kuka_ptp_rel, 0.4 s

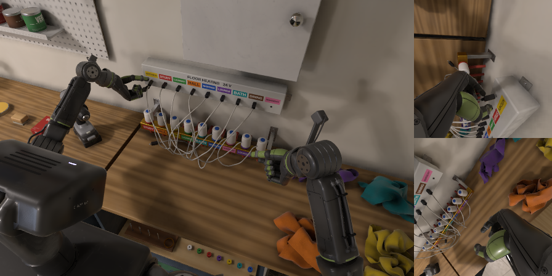R joints 60 66 -17 111 97 -101 127, 437 -280 309, 26 87 -43, 38 -50 -78, 16, tips 15 25 124, 15 69 125, 6 43 74, -10 40 66, -22 39 59. L joints 68 29 -26 66 67 -80 148, 709 217 251, 70 -71 -6, 0 -9 100, 11, tips 16 -28 124, 15 -65 125, 7 -44 73, -10 -41 65, -21 -39 59. Torso joints 427. Base. Camera -60 -299 875, 66 22 -72, 33 -94 1

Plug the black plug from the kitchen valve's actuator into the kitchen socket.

R: GRIP(15.7)
L: PTP_REL {A1 -0.77, A2 0.43, A3 0.19, A4 1.81, A5 -0.01, A6 -0.26, A7 1.00}
L: GRIP(9.6)
L: SET_thumb({thumb_x -2.6, thumb_y -2.2, thumb_z 0.2})
SET_base({forward -0.2, left 0.0, turn_left 0.04})
